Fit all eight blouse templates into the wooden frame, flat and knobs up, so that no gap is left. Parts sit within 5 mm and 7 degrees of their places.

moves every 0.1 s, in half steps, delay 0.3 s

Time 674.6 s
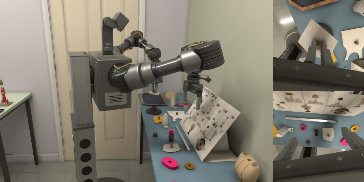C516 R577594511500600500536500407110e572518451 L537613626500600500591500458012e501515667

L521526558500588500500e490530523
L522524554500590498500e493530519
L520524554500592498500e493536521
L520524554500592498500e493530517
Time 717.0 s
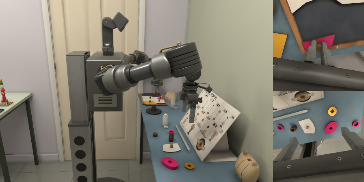C516 R563594473500600500505500400110e540518417 L551646720500600500407500536012e504555687

hold
hold
hold
hold
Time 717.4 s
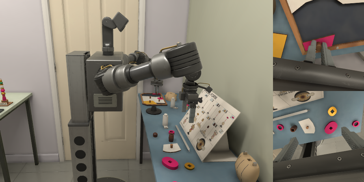C516 R563594473500600500505500400110e540518417 L551646720500600500407500536021e504556687

hold
L500488498500500500506
L500476498
L503452496500502498500
L508436489500508500500
L528432468502518500500
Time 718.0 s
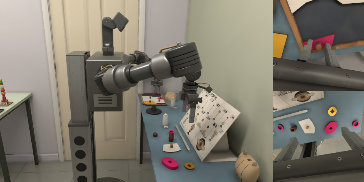C516 R563594473500600500505500400110e540518417 L551645720500600500407500536035e504556687

L552442444502528500500
L571460422504536499500e531468483
L584472410505542497500
L588482405505546495500
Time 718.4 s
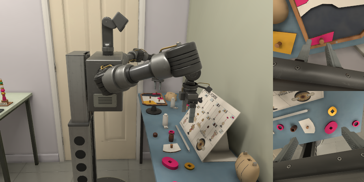C516 R563594473500600500505500400110e540518418 L554634717500600501410500543035e503550688

L588488405505548495500
L589494403505550493500
L591498403505550493500
L588502405505550493500
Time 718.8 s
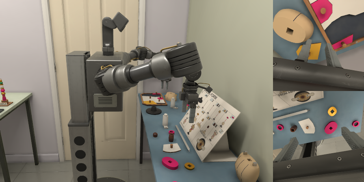C516 R563594473500600500505500400110e540518417 L570629700503600503425500566035e509545684

L588504405503550494500
L589508403503550494500e568496442
L588514405501548496500e574498431
L582522408500544498500
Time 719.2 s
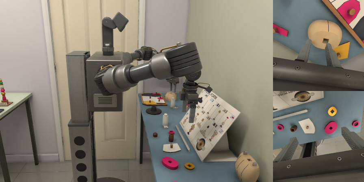C516 R563594473500600500505500400110e540518417 L586629682508600505450500587035e520545677

L572530419500538498500
L555538438500528498500
L539542458500522500500
L522538477500514500500
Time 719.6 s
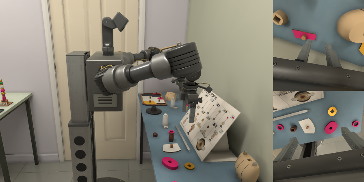C516 R563594473500600500505500400110e540518418 L600631666511599503475500597035e534545664

L510528489500508500500
L503514496500504498500
hold
hold
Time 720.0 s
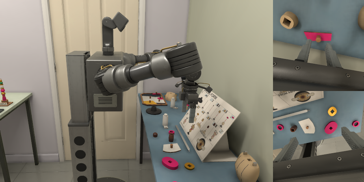C516 R563594473500600500505500400110e540518417 L609639657512599501491500600035e542550654

hold
hold
L500508502500500500494
L499518504500500500491
L499528504
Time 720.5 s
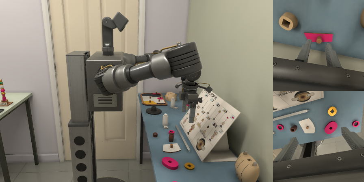C516 R563594473500600500505500400110e540518417 L609641656512599501493500600035e542551654

L502530502500500500491
L500528500
L500520500
L500512500
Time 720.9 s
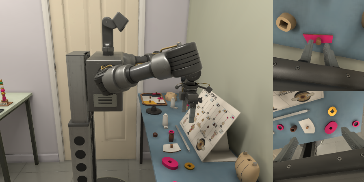C516 R563594473500600500505500400110e540518417 L609643657512599501493500600026e543553654

hold
hold
L500498500500500500476
hold
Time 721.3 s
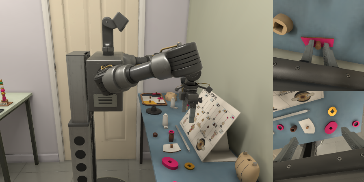C516 R563594473500600500505500400110e540518417 L609648657512599501493500600024e543556652

hold
hold
hold
hold
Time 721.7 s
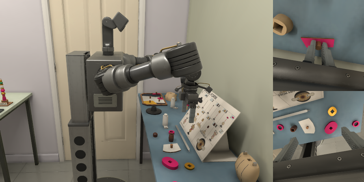C516 R563594473500600500505500400110e540518417 L609648657512599501493500600013e543556652

L500488500
L500474500
L500448500500504500500
L494426501500514500500
L477410506500536500500e472428534
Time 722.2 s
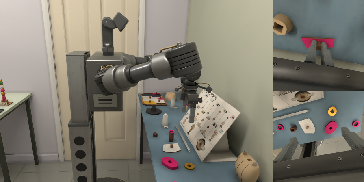C516 R563594473500600500505500400110e540518417 L609648657512599501493500600011e543556652

L455412513500556500500
L432430519500572502500
L418450521498578502500
L410470520498580502500
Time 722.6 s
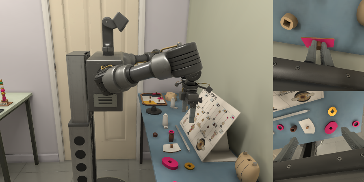C516 R563594473500600500505500400110e540518417 L608635657513599500502500600011e541547656

L407482513498580502500
L406492505500580502500e430492557
L405498499500582500500
L406504491500582500500
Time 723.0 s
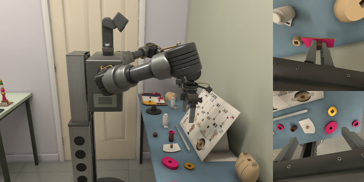C516 R563594473500600500505500400110e540518417 L594624661511599494549500587011e528537669

L405510485500582500500
L407518477500582502500
L409528473500580502500
L423548473500572502500
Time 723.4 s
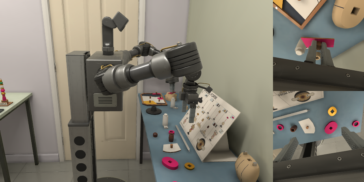C516 R563594473500600500505500400110e540518417 L579623661507599490583500556011e515536680

L439564478500564500500
L463572488500544500500
L485566495500526500500e506540503
L498550500e508540499
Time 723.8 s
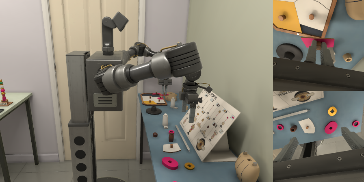C516 R563594473500600500505500400110e540518417 L560629656500599488600500501011e506538685

L500534498e504532501
L500516500
hold
L500500500
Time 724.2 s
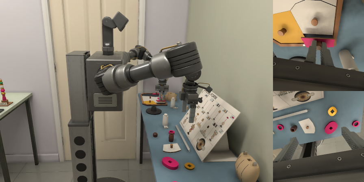C516 R563594473500600500505500400110e540518417 L555640655497599488598501480011e507545685

hold
hold
L500502498
L499502496
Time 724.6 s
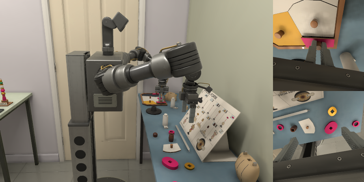C516 R563594473500600500505500400110e540518417 L555643655497599488598500480011e507547685

L499506496
L500508498
L500510500
L500510502
L500508500
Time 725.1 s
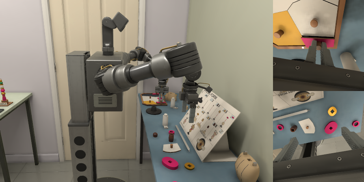C516 R563594473500600500505500400110e540518417 L555644654497599488598500480011e507547685

L500506500
L500504500
hold
hold
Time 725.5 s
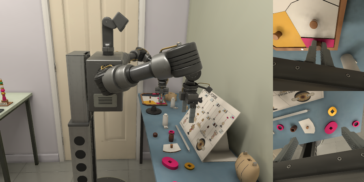C516 R563594473500600500505500400110e540518417 L555646654497599488598500480011e508548685

L500500500500500500518
hold
hold
hold
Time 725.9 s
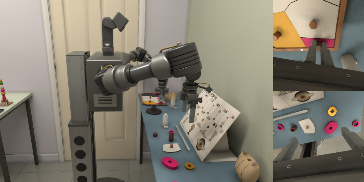C516 R563594473500600500505500400110e540518417 L555646654497599488598500480011e508548685

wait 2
R497508504500494500460 L500490500
R494520509500484500460e505498507 L498476500
R489542516500468500460e508492515 L496458497
R484558524500450500460e512486526 L493446493504500499500
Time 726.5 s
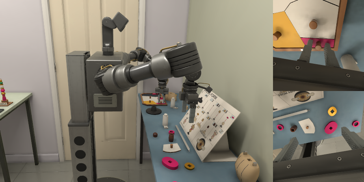C516 R563594473500600500505500400110e540518417 L555646654497599488598500480029e508548685

R479572531500432500460e521490536 L480440476509500497500
R476578533500422500472e530508539 L466438458515500496500
R476582535500416500500e538530539 L453438442517500497500
R476582533502414500500e539546535 L447440437514500498500
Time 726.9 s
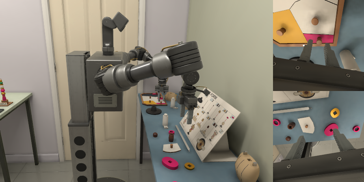C516 R562600475500600500519500402071e541517420 L555641654497599488598500480029e506545686

R480580533502412500500e539554533 L451450439510500500500
R478580533502412500500e539566535 L457460451e512466488
R478580533500416500500 L469474465e508468491
R479578531500422500500 L479484478e503476494
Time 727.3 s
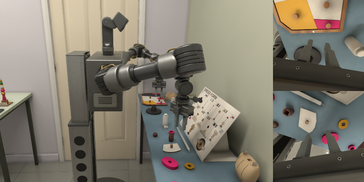C516 R557616482500600500569500428036e548521428 L547628645500600498598499480029e506539685

R481570527500436500500 Le503486496
R486558522500450500500 L497496495
R492540515500466498500
R494528509500478498500
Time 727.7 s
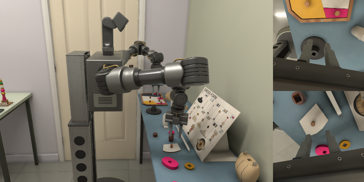C516 R554629487500600500595500469036e555533435 L541623638501600501598500480029e507534684

hold
L500500500
R500500500
hold
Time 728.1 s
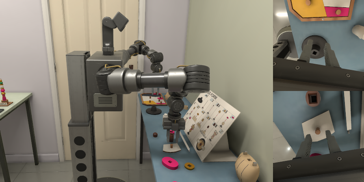C516 R551640492500600500600500501036e558540440 L540622637500600500598500480029e507533683

hold
R500508498500500500494
R500516498500500500491
R500526498
R500528500500500500497
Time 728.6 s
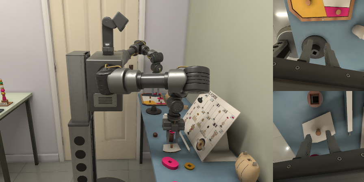C516 R551641492500600500600500502036e559541440 L540622637500600500598500480029e507533683

R500526500
R500522500
hold
hold
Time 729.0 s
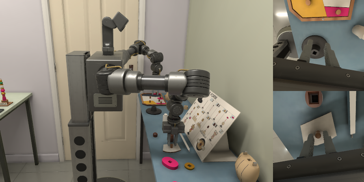C516 R551645491500600500600500502024e559545440 L540622637500600500598500480029e507533683

hold
R500500500500500500476
hold
hold
hold
